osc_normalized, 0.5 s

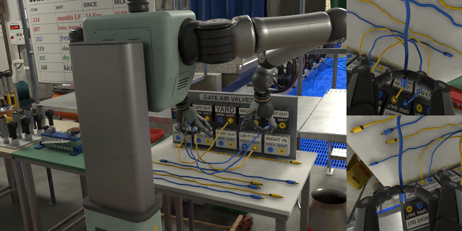R 494 -239 206, 30 10 -95, 22 96 17, 1, tips 0 -14 130, 23 77 145, 0 4 132, -23 77 145. L 494 69 159, 39 -7 -92, -25 95 -18, 0, tips 0 11 128, 23 -84 143, 0 -6 130, -23 -77 146. Base. Camera -842 -633 668, 83 49 -27, 50 -87 -6

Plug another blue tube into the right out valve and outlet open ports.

[0.461, 0.106, -0.155, 0.029, -0.005, 0.285, 1.00, 0.000, 0.000, 0.000, 0.000, 0.000, 0.000, 0.000, -0.006, -0.006, 0.000, 0.000, 0.000, 0.408, -0.264, -0.470, -0.009, -0.016, -0.298, 1.00, 0.000, 0.000, 0.000, 0.000, 0.000, 0.000, 0.000, 0.000, 0.000, 0.000, 0.000, 0.000, 0.000, 0.000, 0.000]
